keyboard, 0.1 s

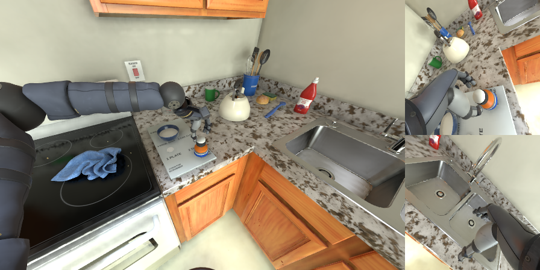R 573 254 78, 0 100 0, 75 0 66, 96, tips 15 -12 123, 21 106 124, 4 106 125, -13 107 122, -28 104 102. L -7 344 427, 0 100 0, -62 0 -78, 54, tips 15 -12 124, 24 -81 125, 6 -81 125, -10 -40 66, -22 -39 59. Base. Head 4 39. Camera 447, 0 63 78, 100 0 0

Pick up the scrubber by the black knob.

L> f3 little 1 0 1
